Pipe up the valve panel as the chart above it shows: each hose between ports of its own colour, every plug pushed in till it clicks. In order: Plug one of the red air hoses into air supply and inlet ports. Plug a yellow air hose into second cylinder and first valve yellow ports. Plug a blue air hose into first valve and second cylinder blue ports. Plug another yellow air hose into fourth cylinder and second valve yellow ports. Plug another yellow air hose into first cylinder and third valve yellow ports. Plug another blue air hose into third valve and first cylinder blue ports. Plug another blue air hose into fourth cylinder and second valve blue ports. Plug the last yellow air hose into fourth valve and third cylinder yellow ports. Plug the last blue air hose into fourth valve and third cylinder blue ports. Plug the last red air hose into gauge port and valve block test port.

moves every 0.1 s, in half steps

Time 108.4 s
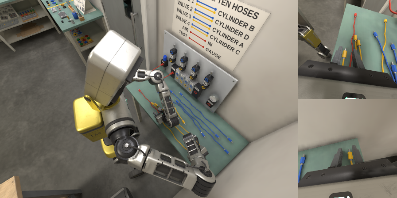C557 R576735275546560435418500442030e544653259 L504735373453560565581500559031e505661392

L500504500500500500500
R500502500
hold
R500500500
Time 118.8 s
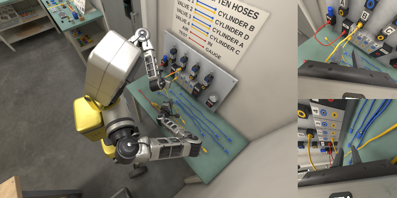C557 R534728389542536583520586453024e543668294 L524689410535561571590500456031e487622435

R487488409471522491506e507494458 L465540458498470501500e555496426
R505490410471524491500e505496455 L462548461498468501500e548504426
R523494412473524490500e506488464 L456556463500466500500e545514426
R546496416476526490500e508480467 L451560466500464500500e539520430
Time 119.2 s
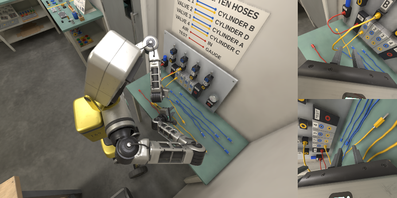C557 R537726369558548566515573433030e545666285 L515701401516561577598500480031e498623418

R562500419477528492500e507476465 L450562472498464501500e530524439
R576504421475528493500e506474464 L452562478498464501500e523538459
R585506427475528493500e504474468 L456560483498464501500e514554478
R590508433477528495500e503478476 L463558490500464500500
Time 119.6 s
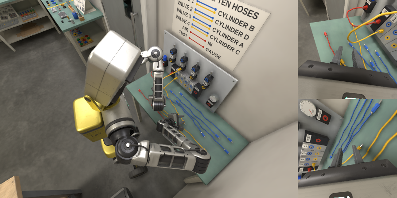C557 R554727352573554542503559419030e546660277 L504714396494561579600500508031e504632408

R590510440478528496500e504476485 L473554497500464500500
R592510447478530496500 L483548504500464500500
R588508452477530499500 L494544509500466500500
R581506459477528502500 L508540514498472501500
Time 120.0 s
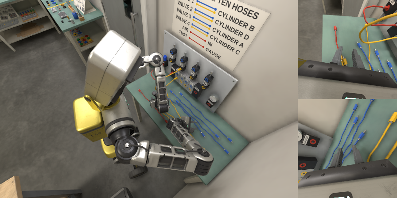C557 R574729340580558516485544412030e547656275 L502725397473561575594500534031e504642409

R575506464475528503500 L522534521498478501500e493532517
R568506468476528505500 L538526532500484500500e491526521
R565504473477528506500 L550520538499490498500e493516515
R561502476479528508500 L559518544e498508504
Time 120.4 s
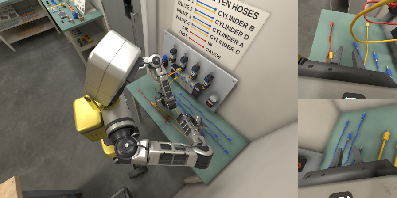C557 R589730334578561488464527411030e548655281 L511730405465561571590500544031e503648413

R560502477477530509500 L564516548
R556502479477530509500 L565514547
R554504483479528508500 L565514547
R553506484483526507500 L564512545
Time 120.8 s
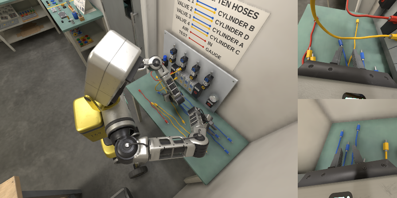C557 R602731330568562461444510418030e547657292 L525733416465562571590500544031e503651412

R547510486484524509500 L561512545
R536514492487520507500 L554510538e497532490
R525518494492514503500 L544510530
R514516495497506502500 L530506521
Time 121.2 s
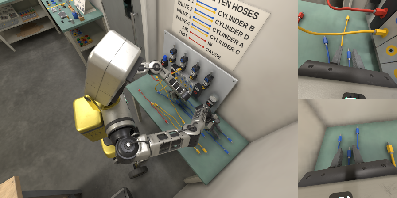C557 R609734328559562447433500426030e543663304 L536735424465562571590500544031e502658409

R505514497 L518502512
R500508500 L509502506
hold
hold
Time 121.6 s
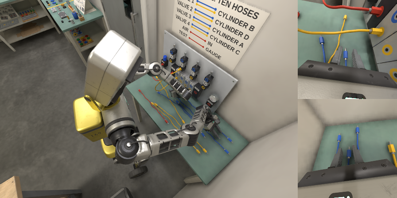C557 R609736328558562447433500426030e542665305 L537736425466562571590500543031e502659408

hold
R502500499
R502500499500502500500
R500500500
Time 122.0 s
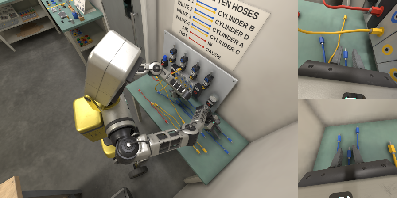C557 R609736327558562447432500426030e542665306 L537736425466562571590500543031e502659408

hold
R500502500500500500496 L500502500
R500516500 L502516499
R498530501 L500530497500502500500e496534488
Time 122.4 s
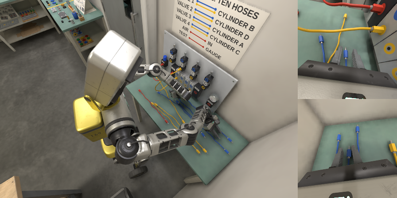C557 R609738328558562447432500426026e541666307 L538738424466562571590500543031e502660407

R498532501 L499532498e491538491
R500526500499500498500 L498526501500502500500e496530491
R499518498 L500518500e497518492
R500512500 L500512500
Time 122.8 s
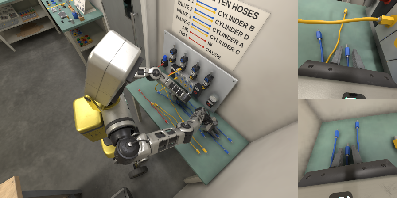C557 R609743327558561446432500426026e537671310 L537743424467561571591500542031e501667405

R500506500 L500506500
hold
hold
hold
R500500500500500500473 L500500500500500500469
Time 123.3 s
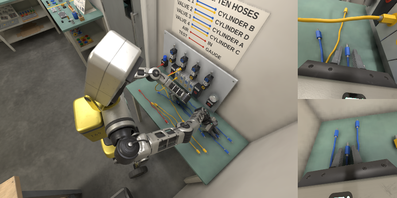C557 R609744328558561446432500426026e537672311 L537744424467562571591500542031e501667405

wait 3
L500500500
R502500499
hold
hold
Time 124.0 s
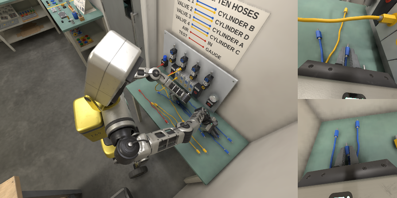C557 R609744328558561446432500426014e537672311 L537744424467562571591500542015e501667405

hold
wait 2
R488476494 L489476491
R474456484 L475454479
R456454470e542442428 L458452466
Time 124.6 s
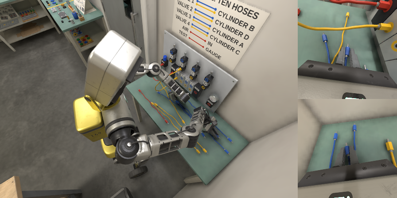C557 R605738325559561447433500426014e542666304 L534737421467562572591500542015e501662409

R440464457 L441464456
R426474445 L426474447
R419480438 L415478440e497480520
R416482437 L414482438
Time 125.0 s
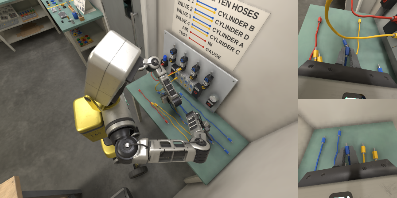C557 R589732313559561447433500426014e547657286 L517732409468562572591499541015e500656416

R418482440 L417482442501500502500e503488498
R424480451500498500500 L424484449502506499500e509478489
R431478466502492499500 L434486459504512495500
R442474485502486499500 L447490474501520492500
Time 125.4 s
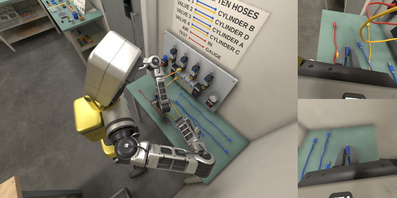C557 R573727304561561451436502423014e547654273 L502729399475562575594496535015e501653415

R454470504503482498500e501476484 L460492489502528489500
R460466523503476498500e503474498 L472492505502530489500
R465462537503472498500 L483494517501532487500
R470456554505470497500 L492496530498534487500
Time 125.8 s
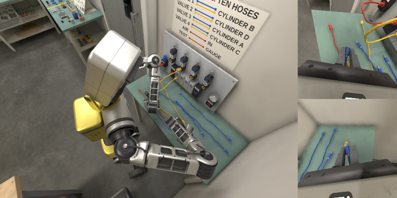C557 R564719310571561465452505412014e548649272 L496727401500562578598487511015e501650415

R472452567508470497500 L499498540498534487500
R474450577506470498500 L507498547498534487500
R480450586506470498500 L512500551497534485500
R484454588506472498500 L513500550497534485500
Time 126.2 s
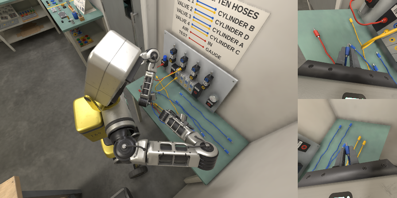C557 R559708328578561486474511404014e549644279 L498727411527563573596476486015e499645421

R486456586506474498500 L511502543497534485500e460506565
R488460583504476499500 L510500535497534485500e428540598
R489464581504478499500 L508500531497534482500e404552606
R489466577504480499500 L509496526498532480500e391546598
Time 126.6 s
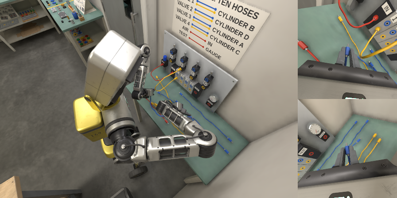C557 R556700346579561502491514401014e549639288 L500727419552560562586464463015e485650440

R489468574504482499500 L505494521498532480500e378536587
R489470574504482499500 L506490518496534481500e369522571
R487470575506480501500 L504488517494534482500e364504560
R485468579506480501500 L506482515494534482500e360488548
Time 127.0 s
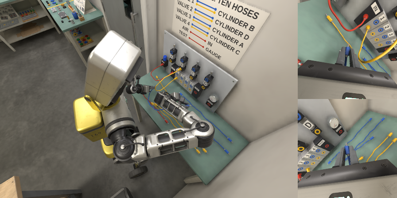C557 R553693363578561515505517402014e548635297 L501725423572553544569452445015e457655456

R483466583506478501500 L507476517493532483500e357476533
R480466593506476501500 L510470520493530487500e359466520
R478464597506474501500 L513464522493528490500e367464504
R476464601506474501500 L523460525494522495500e384472492
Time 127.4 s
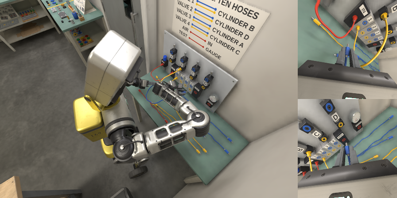C557 R549685384573561531523521405014e545632306 L503718427584548525551443435015e427648460

R476462603507474503500 L531462527496516501500e412484487
R475462606507472503500 L545468529498510504500e461492491
R475464606507472503500 L561476527500506503500e508498501
R477464605507474503500 L577488521e545506507
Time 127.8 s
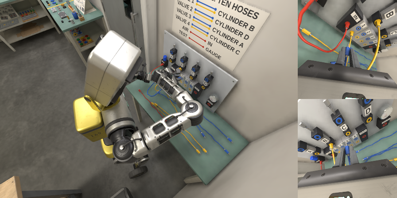C557 R543677407564560548541526412014e540630317 L515711433585549518547443432015e417646459

R479466601507476503500 L586494514e570512509
R486472594506478501500 L585500508500500503500
R495480582506482501500 L580500509
R504488564504488502500 L567498508500500500500
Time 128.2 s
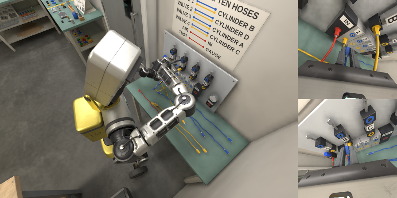C557 R540671427555559559553529420014e534630326 L533711435585550518548444433015e433647461

R510498545501492502500 L552498507
R511504526 L532500504
R511504512 L517500503
R508502504 L508498501
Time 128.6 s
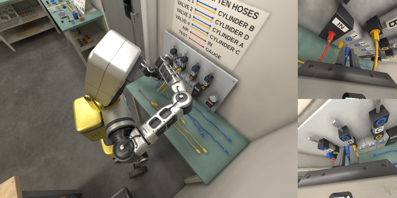C557 R543672432554559560555530422014e532632330 L540711436585550518548444433015e440648460

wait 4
R500500500
R501500502 L501502502
R509500506 L509502509
R515502511 L515502514
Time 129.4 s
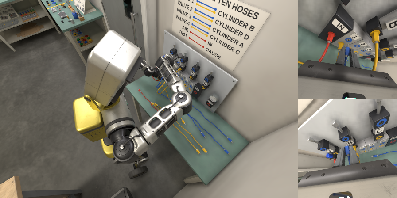C557 R544672433554559560555530422014e532632330 L541711437585550518548444433015e441648460

R517502513 L517500513
R515500511 L515500511
R513500511 L514500510
R510500507 L513500508
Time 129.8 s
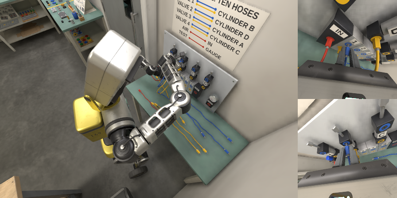C557 R547672435554559560555530422014e531633332 L544711440585550518548444432015e442648460

R508500504
L506500505
R505500504502500499500
hold
